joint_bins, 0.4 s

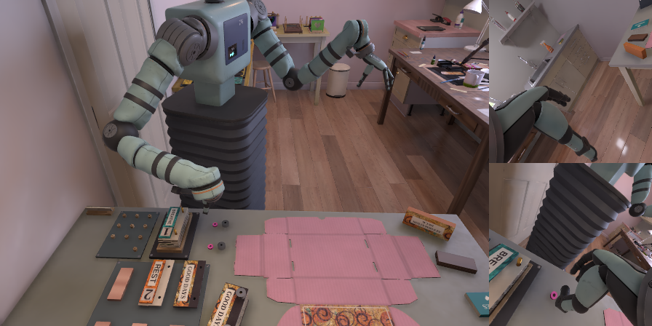R joints -23 45 9 104 124 -124 -54, 150 -405 901, -17 -3 -98, -15 99 0, 15, tips 14 20 90, 14 59 91, 5 37 62. L joints 37 -1 6 104 41 -128 49, 526 183 1116, 0 0 -100, -100 0 0, 81, tips 13 10 103, 18 -89 104, 3 -90 105. Torso joints 402. Base. Camera 527 -976 1519, -34 75 -57, 92 40 -3

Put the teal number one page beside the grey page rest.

74 71 209 148 96 190 147 47 128 128 128 128 128 128 128 128 128 128 129 128 126 128 130 127 255 128 128 128 128 128 128 128 128 128 128 128 128 128
